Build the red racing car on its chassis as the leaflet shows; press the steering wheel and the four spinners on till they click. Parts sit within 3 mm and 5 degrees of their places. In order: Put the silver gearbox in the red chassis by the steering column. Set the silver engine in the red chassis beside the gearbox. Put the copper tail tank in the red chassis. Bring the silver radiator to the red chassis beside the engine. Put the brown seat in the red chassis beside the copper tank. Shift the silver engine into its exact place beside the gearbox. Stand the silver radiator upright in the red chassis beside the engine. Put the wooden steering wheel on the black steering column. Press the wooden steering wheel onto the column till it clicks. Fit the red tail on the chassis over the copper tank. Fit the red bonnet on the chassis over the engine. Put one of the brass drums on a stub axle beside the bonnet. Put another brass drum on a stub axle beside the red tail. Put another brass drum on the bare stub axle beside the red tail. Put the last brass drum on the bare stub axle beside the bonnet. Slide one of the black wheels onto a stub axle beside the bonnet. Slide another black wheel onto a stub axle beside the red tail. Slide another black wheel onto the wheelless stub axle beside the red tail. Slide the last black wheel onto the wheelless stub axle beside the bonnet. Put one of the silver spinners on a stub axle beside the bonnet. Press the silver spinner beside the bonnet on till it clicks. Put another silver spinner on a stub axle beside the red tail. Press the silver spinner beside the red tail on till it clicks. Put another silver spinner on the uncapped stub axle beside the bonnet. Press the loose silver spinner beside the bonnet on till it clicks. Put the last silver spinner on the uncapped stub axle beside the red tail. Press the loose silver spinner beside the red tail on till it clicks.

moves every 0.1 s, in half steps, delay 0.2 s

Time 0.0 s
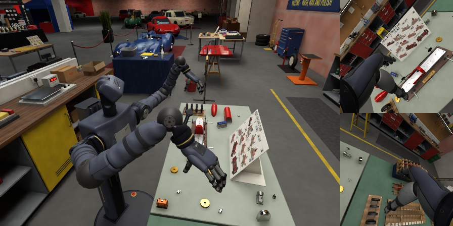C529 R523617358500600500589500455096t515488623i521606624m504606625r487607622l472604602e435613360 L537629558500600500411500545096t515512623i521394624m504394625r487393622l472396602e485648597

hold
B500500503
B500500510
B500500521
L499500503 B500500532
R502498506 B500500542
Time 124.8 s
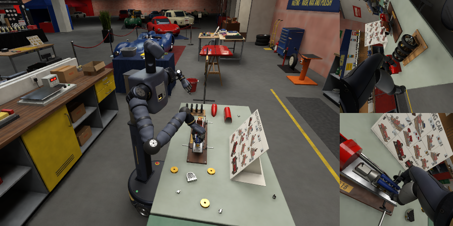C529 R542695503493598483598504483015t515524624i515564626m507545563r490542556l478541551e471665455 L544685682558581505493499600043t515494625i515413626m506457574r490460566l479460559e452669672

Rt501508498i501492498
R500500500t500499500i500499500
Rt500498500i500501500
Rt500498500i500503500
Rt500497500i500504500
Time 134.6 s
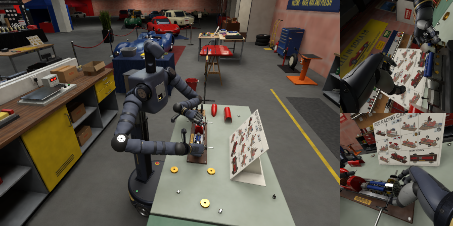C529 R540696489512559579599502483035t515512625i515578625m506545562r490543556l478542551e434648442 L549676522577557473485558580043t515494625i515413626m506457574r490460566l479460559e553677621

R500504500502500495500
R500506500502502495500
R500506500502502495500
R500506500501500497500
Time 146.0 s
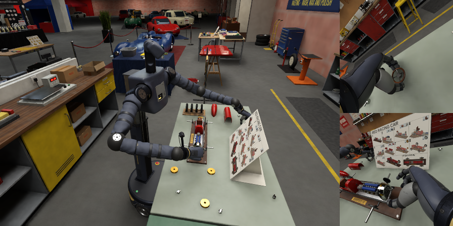C529 R537691477515557581598499483046t515505624i515588625m506543574r490540566l479539559e429646442 L652717581503600500401503511045t515484624i524424626m506424625r490460562l479460555e562663634

L498450501504508499500
L495432504509520497500
L491422503515532495500
L488414502518542491500
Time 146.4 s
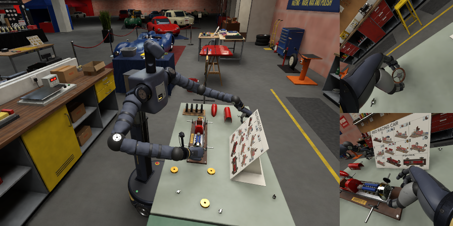C529 R537691477515557581598499483046t515505624i515588625m506543574r490540566l479539559e429646442 L652709581504600502401504516045t515485624i524424626m506424625r490459561l479460555e564660636

L485416501521548488500
L485424499521548488500
L482432496519548489500
L483432493519550487500
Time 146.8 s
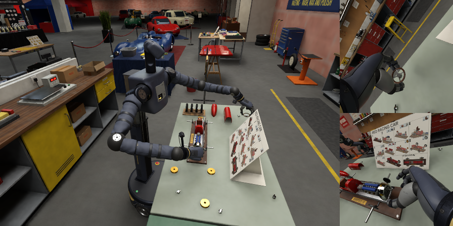C529 R537691477515557581598498483046t515505624i515588625m506543574r490540566l479539559e429646442 L649691582515598514412507547045t515485624i524424626m506424625r490459561l479460555e565654644

L481434488516550486500
L478434480512550487500
L475434473510550486500e505468515
L471432466504550488500
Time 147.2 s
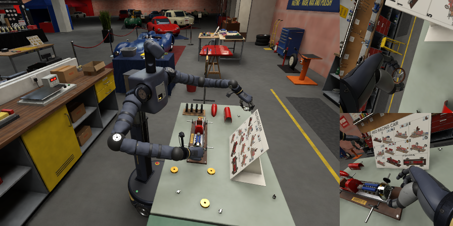C529 R537691477515557581598499483046t515505624i515588625m506543574r490540566l479539559e429646442 L646676580531593518437506577045t515485624i524424626m506424625r490459561l479460555e566647650

L464438458499552490500
L457444452493552492500
L449456452490552495500
L441470455488552496500
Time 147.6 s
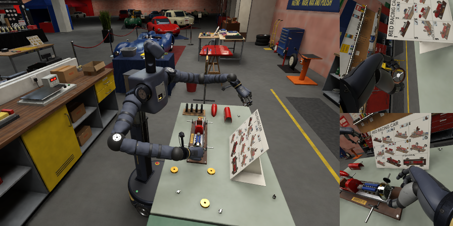C529 R537691477515557581598498483046t515505624i515588625m506543574r490540566l479539559e429646442 L639661571545589505472509596045t515485624i524424626m506424625r490459561l479460555e566641653

L437486461488554496500
L433498467488554496500
L429510473491552493500
L426520478495552491500
